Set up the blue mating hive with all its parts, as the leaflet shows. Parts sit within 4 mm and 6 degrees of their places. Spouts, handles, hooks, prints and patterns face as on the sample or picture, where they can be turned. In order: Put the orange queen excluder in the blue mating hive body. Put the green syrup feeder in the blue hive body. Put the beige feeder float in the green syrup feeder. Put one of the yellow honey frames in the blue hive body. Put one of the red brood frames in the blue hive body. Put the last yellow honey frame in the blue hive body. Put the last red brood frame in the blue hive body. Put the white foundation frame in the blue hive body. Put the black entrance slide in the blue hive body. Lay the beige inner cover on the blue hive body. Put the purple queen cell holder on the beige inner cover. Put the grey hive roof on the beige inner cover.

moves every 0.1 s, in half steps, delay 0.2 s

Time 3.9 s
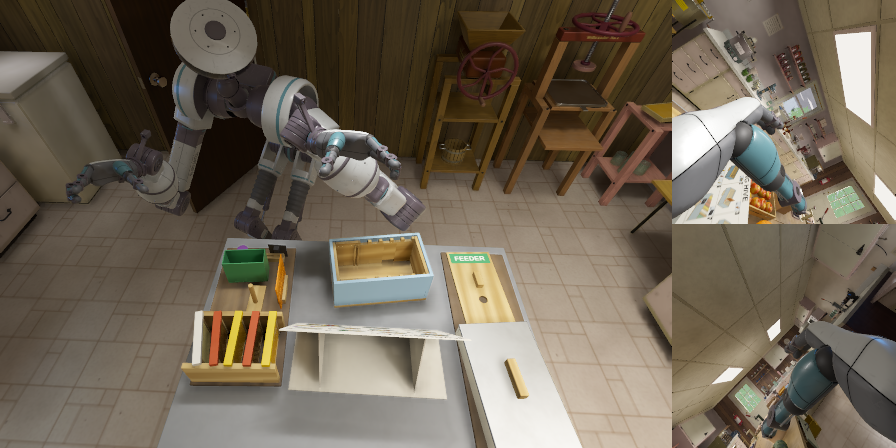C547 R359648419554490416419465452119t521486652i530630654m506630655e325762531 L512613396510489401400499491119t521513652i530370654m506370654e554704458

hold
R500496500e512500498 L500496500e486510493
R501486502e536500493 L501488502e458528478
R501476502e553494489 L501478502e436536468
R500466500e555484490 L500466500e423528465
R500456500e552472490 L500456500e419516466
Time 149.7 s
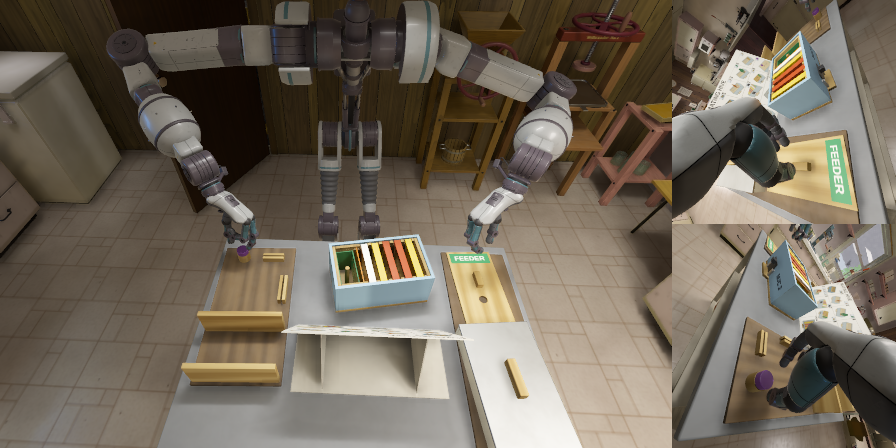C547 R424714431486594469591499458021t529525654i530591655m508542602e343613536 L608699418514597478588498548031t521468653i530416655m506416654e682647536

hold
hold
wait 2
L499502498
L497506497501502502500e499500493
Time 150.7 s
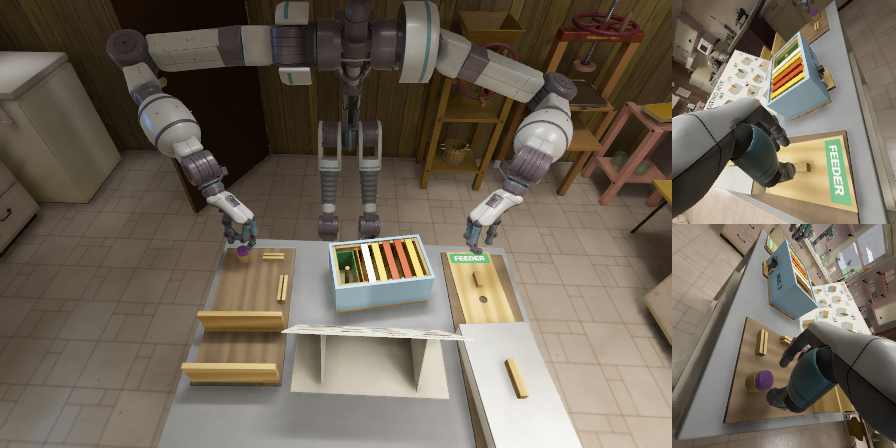C547 R424713431486594469591500458021t529525654i530591655m508542602e343614536 L608700418514597479588498547031t521468653i530416655m506416654e682647535

L493516495504508502500e497500481
L492516494504508502500e497498481
L492516494504508502500e496496477
L492516494506510500500e496498477
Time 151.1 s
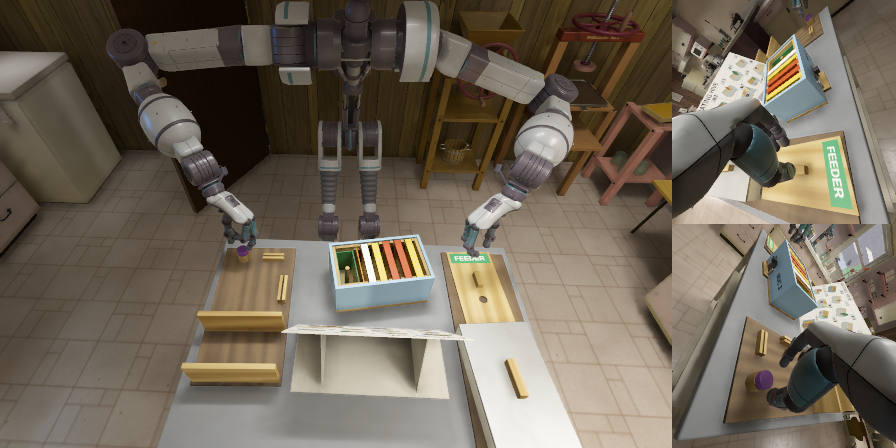C547 R424714431486594469591500458021t529525654i530591655m508542602e343613536 L606703417512598481591498542031t521468653i530416655m506416654e681647532

L492518494507512502500e496498474
L491516492505512503500e496496474
L492518491506510500500e496496474
L494516490506510500500e497492471
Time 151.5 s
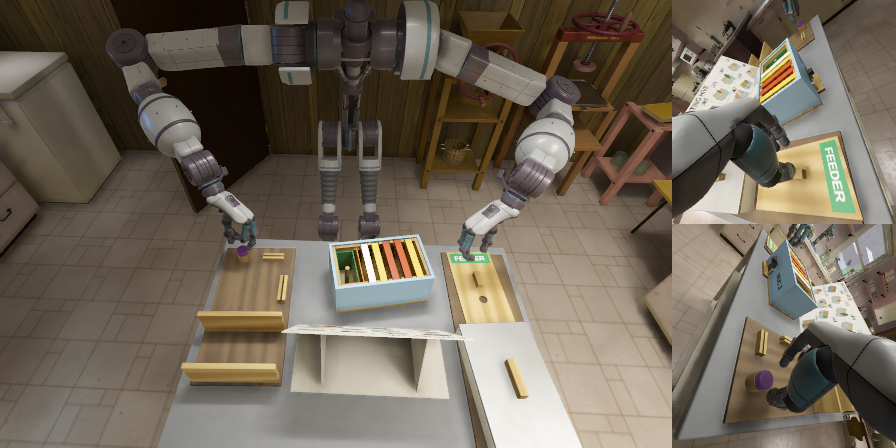C547 R424713431486594469591500458021t529525654i530591655m508542602e343613536 L605706416509598484593497536031t521468653i530416655m506416654e681646527

L495516491504512502500e497490471
L496518493504512502500e495488470
L498514491504512502500e496488474
L499512490506512500500e495486470
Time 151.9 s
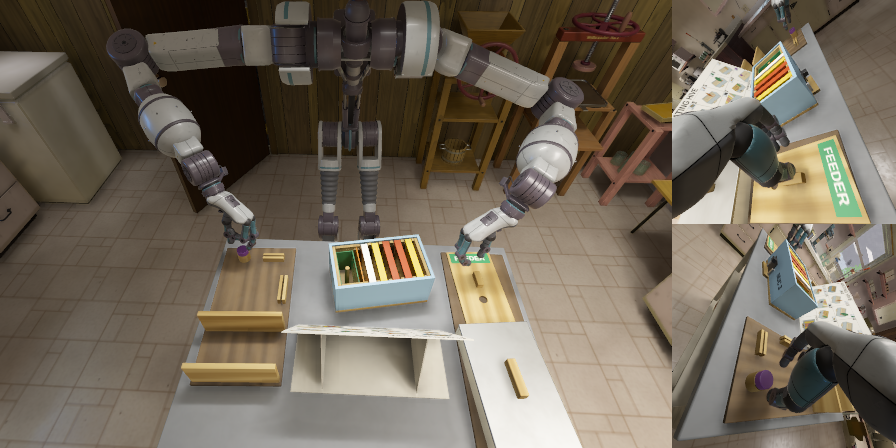C547 R424714431486594469591500458021t529525654i530591655m508542602e343614536 L603711414507599488596497526031t521468653i530416655m506416654e680644520

L499514490506512500500e495486470
L502510487504510502500e495484473
L504510489504510502500e496484474
L507508489504510502500e496482474
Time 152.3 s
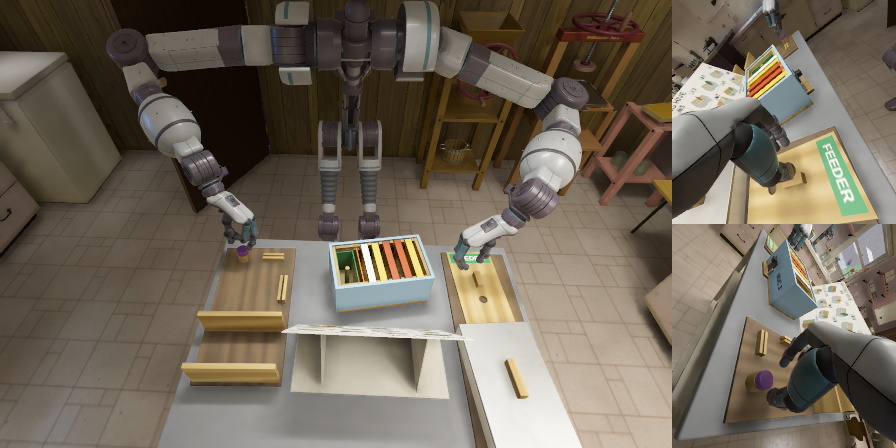C547 R424713431486594469591500458021t529525654i530591655m508542602e343613536 L603713412505599490598497518031t521468653i530416655m506416654e679641514

L508508491503510500500e496482474
L509504489503508500500e498480479
L511506491503508500500e497482481
L511502488503506500500e497482481
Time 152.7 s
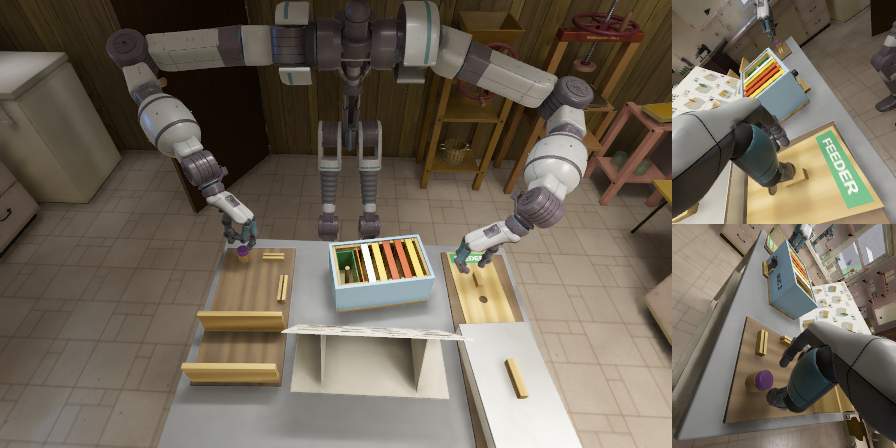C547 R424713431486594469591500458021t529525654i530591655m508542602e343613536 L604715410503600492599498511031t521468653i530416655m506416654e679638510

L512502490502506499500e497480481
L512502492502506499500e498484486
L513498491500504500500e498484488
L512500492501504502500e498486488
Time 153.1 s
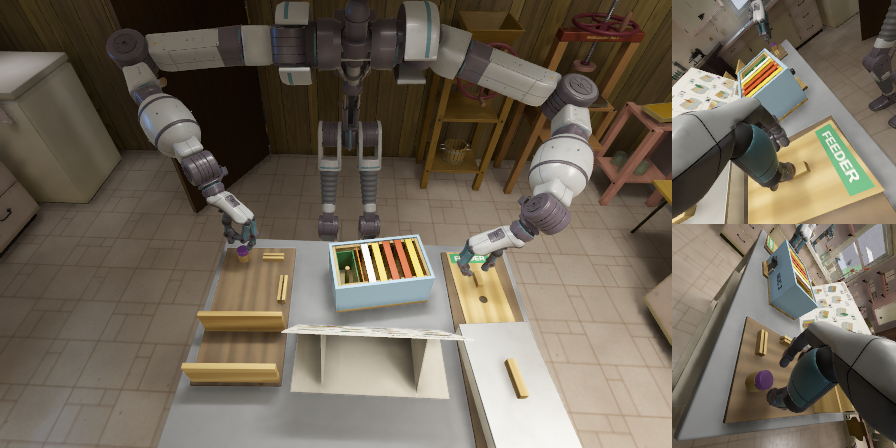C547 R424714431486594469591500458021t529525654i530591655m508542602e343613536 L606716408503600494600498506031t521468653i530416655m506416654e678634505

L512500492e498486488
L509502495502502499500e498490491
L506498495500502500500e499492493
L506498498500502500500e500492497
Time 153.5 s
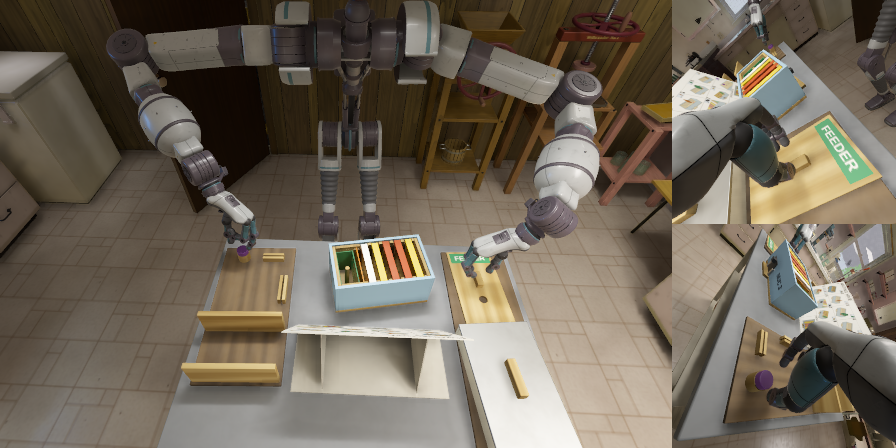C547 R424714431486594469591500458021t529525654i530591655m508542602e343613536 L609716406502600494600498503031t521468653i530416655m506416654e678631503

L506500498e500496497
hold
hold
L500500500
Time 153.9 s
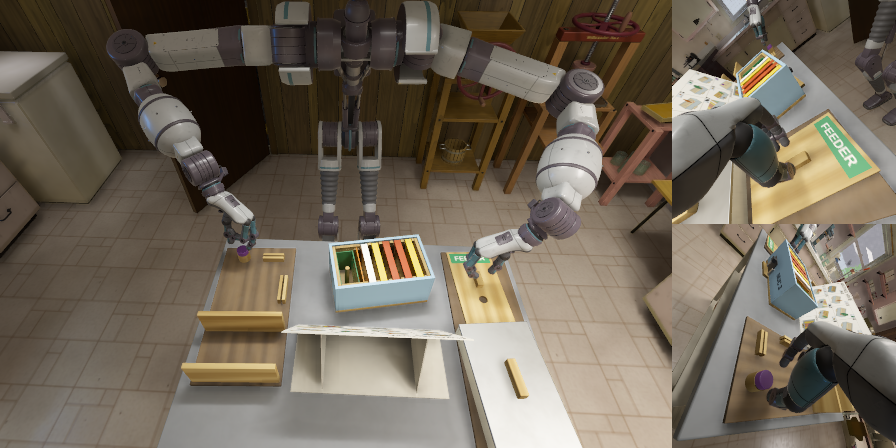C547 R424713431486594469591499458021t529525654i530591655m508542602e343614536 L611715405502600494600498502031t521468653i530416655m506416654e678630502

hold
hold
L500508500
L500518500
L501530502
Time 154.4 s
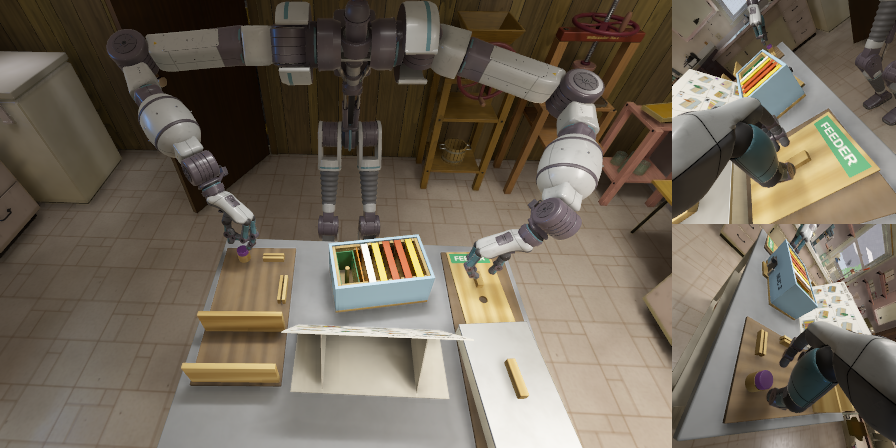C547 R424713431486594469591500458021t529525654i530591655m508542602e343614536 L611716406502600494600498502031t521468653i530416655m506416654e678630502

L501536502
L500534500
L500528500
L498522501
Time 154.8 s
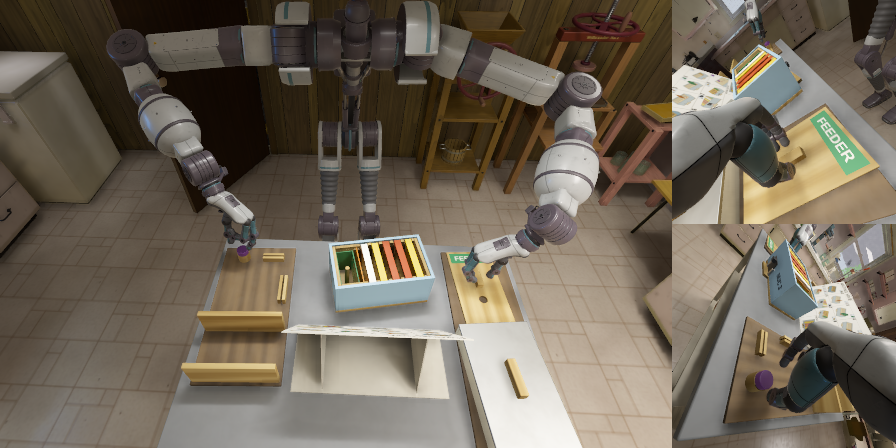C547 R424713431486594469591500458021t529525654i530591655m508542602e343614536 L611722406502600495600498502031t521468653i530416655m506416654e677632502

L498518501
hold
hold
L500500500
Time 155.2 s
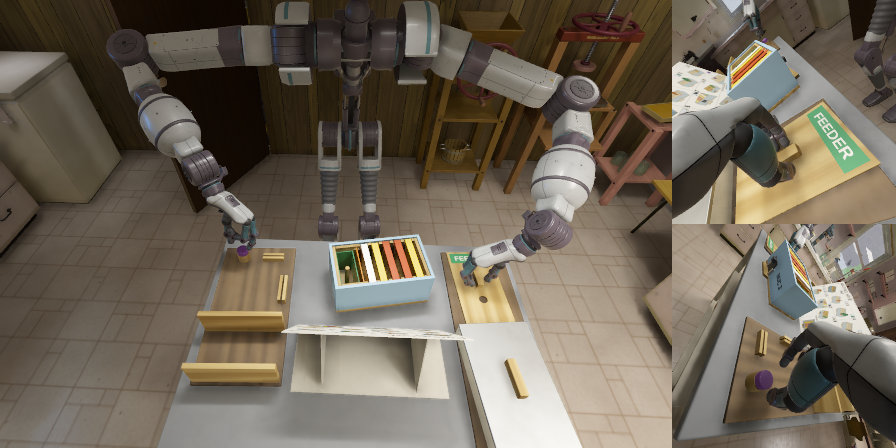C547 R424713431486594469591500458021t529525654i530591655m508542602e343614536 L611727406502600494600498502031t521468653i530417655m506416654e676634501

L500500500501500502500
hold
hold
Lt501491500i500509500m500509500
Lt501487500i501508500m499509501
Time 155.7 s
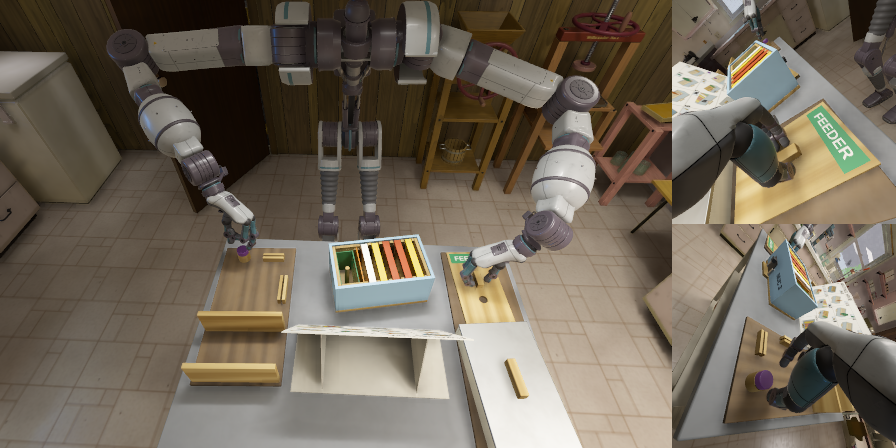C547 R424713431486594469591500458021t529525654i530591655m508542602e343614536 L611727406502600495600498502031t521468653i530417655m506416654e676634501

Lt501486500i500508500m500509501
Lt501489500i500508500m500510500
L500502500t501482497
Lt501477494i500508499m500511498
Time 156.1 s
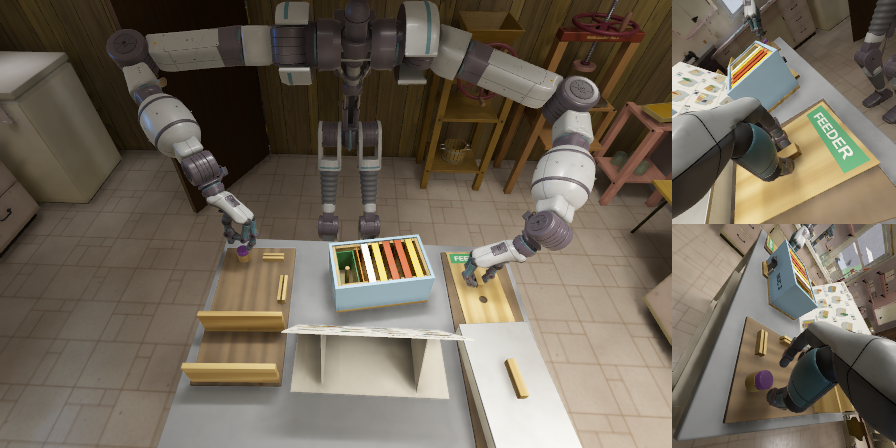C547 R424713431486594469591500458021t529525654i530591655m508542602e343614536 L611726406502600495600498502016t522460654i530423655m505423656e676634501

Lt501473492i500509499m501512497
L502506499500500500500t500474492i500510498
hold
L500506500t498474492
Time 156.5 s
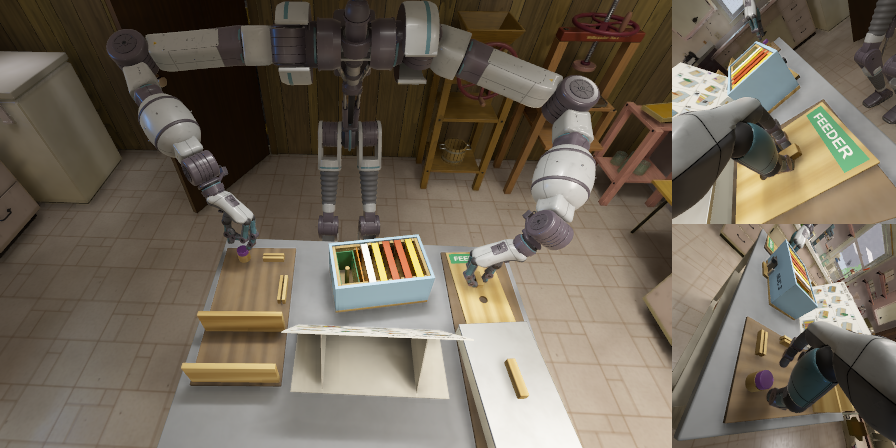C547 R424713431486594469591499458021t529525654i530591655m508542602e343613536 L611726406501600495600499502014t522459655i531424657m505425658e676634501

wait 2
L500494500
L502478499
L502448499e508474506
L499420498e511464509
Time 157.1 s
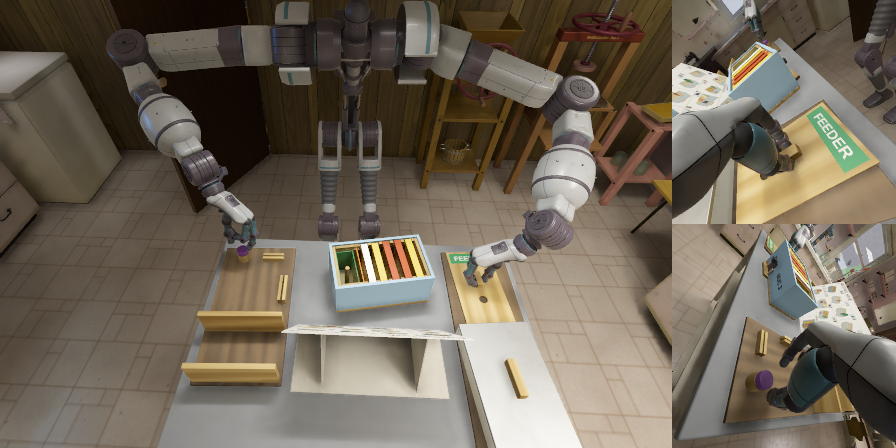C547 R424714431486594469591500458021t529525654i530591655m508542602e343614536 L611725406501600495600499502013t522458656i531424657m506424659e677634501

L497398500e512464514
L494394502500498500500e512466514
L479398500500488500500
L457412499500476500500
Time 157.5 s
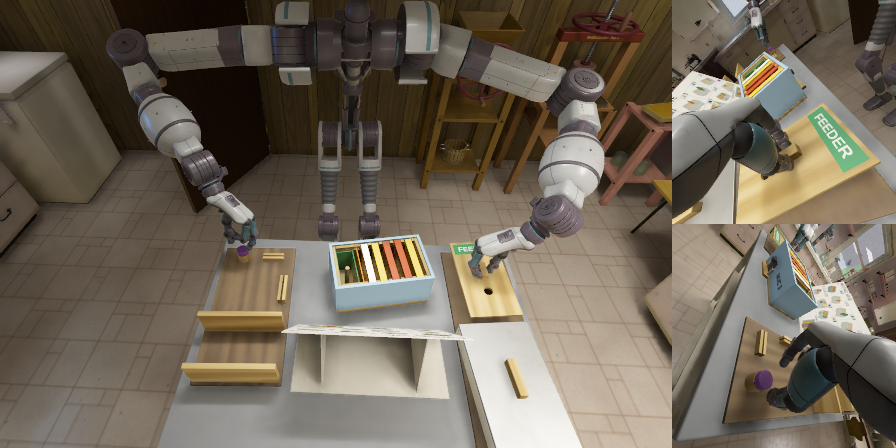C547 R424713431486594469591499458021t529525654i530591655m508542602e343613536 L610707406502600494600498502013t521458655i531424657m506424659e679626504

L440438501500468500500
L433466502500464500500
L432484500500462500500
L433492502500460503500
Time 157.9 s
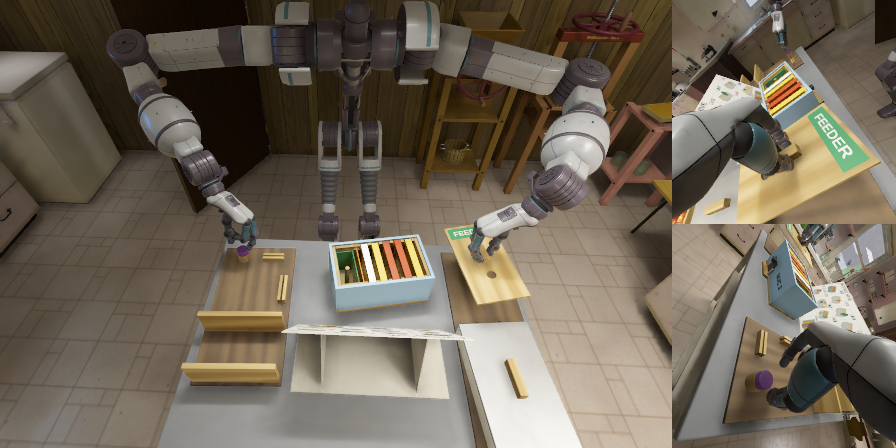C547 R424713431486594469591500458021t529525654i530591655m508542602e343614536 L603692406503600495598498517013t521458655i531424657m506424659e680623506

L434496503500460503500e495492488
L436496502498462501500
L438496501498462501500
L437498503498462501500
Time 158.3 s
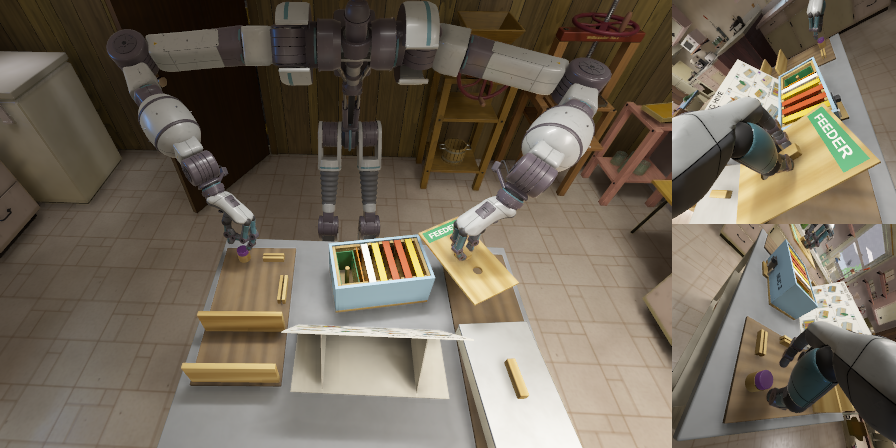C547 R424713431486594469591500458021t529525654i530591655m508542602e343614536 L588690406504600497589498545013t521458655i531424657m506424659e679622504

L438496501498462501500
L438496501500460500500
L439498502500460500500
L439498502497462500500
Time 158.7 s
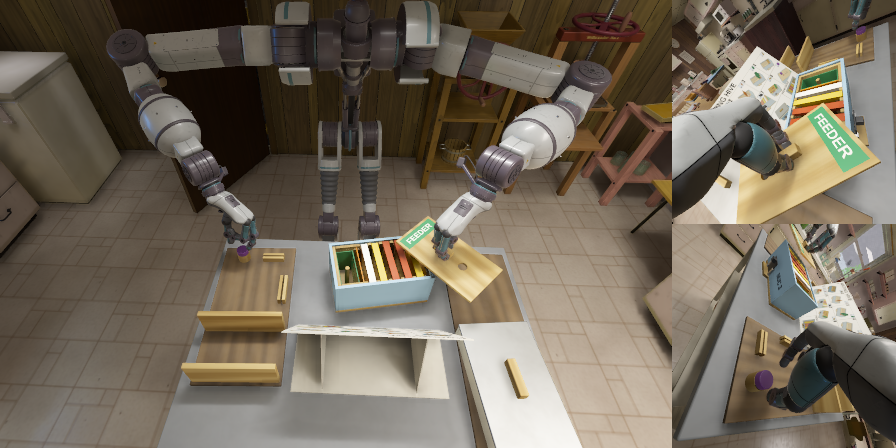C547 R424713431486594469591500458021t529525654i530591655m508542602e343614536 L575689406505600497573498568013t521458655i531424657m506424659e677623498

L438496501497462500500
L436496502500462500500e458518438
L436496502500460500500e450518432
L436496502500460500500e446520430
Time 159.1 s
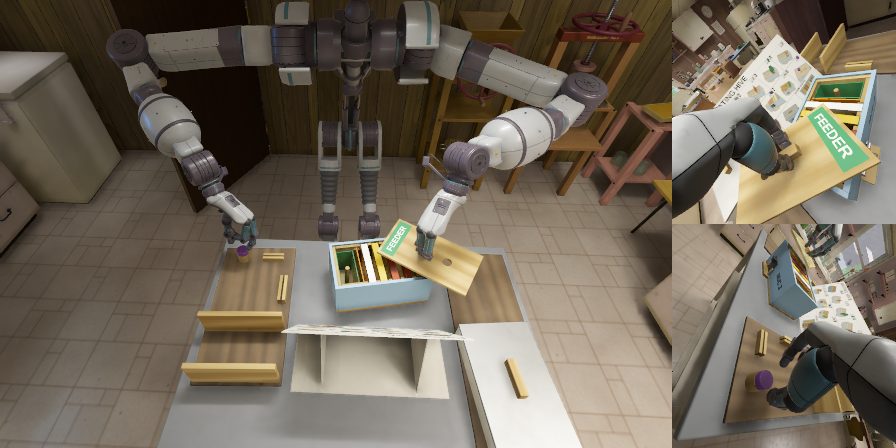C547 R424713431486594469591500458021t529525654i530591655m508542602e343614536 L562689406505600498551499586013t521458655i531424657m506424659e671627488

L436498502500462500500e439522428
L435496500500462500500
L433496502499462498500
L433498502500462497500
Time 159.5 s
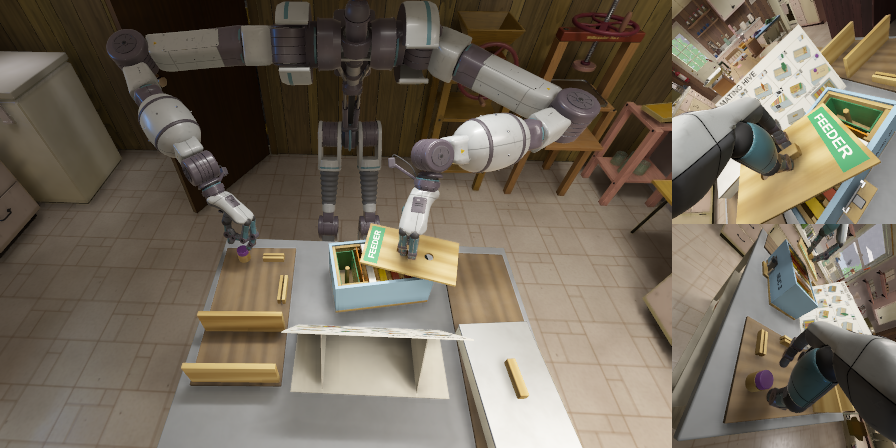C547 R424713431486594469591500458021t529525654i530591655m508542602e343613536 L547688406505600501521499598013t521458655i531424657m506424659e656633469

L436508502502464499500
L442520502502468499500e421526444
L463526503502480499500e446520464
L483524501e476514487
